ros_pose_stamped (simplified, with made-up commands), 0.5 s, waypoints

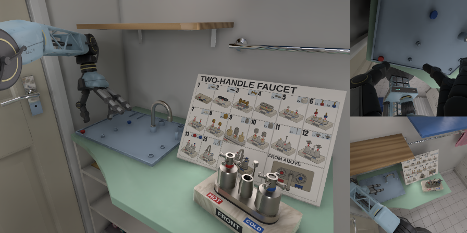R 692 340 907, -11 -27 -96, 41 -89 20, 85, tips 0 -61 176, 30 124 157, 0 48 178, -30 122 160. Camera 249 -393 1250, 72 56 -40, 61 -79 -1
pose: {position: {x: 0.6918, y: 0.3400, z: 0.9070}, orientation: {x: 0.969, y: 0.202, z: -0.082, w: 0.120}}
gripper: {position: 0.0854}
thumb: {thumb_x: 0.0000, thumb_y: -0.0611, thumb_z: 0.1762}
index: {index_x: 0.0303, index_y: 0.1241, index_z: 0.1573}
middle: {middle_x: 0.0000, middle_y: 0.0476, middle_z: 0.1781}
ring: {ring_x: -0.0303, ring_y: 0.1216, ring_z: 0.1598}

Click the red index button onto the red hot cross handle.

pose: {position: {x: 0.6808, y: 0.3551, z: 0.9039}, orientation: {x: 0.981, y: 0.159, z: -0.065, w: 0.091}}
gripper: {position: 0.0484}
thumb: {thumb_x: 0.0000, thumb_y: -0.0441, thumb_z: 0.1762}
index: {index_x: 0.0303, index_y: 0.1236, index_z: 0.1577}
middle: {middle_x: 0.0000, middle_y: 0.0253, middle_z: 0.1782}
ring: {ring_x: -0.0303, ring_y: 0.1245, ring_z: 0.1570}
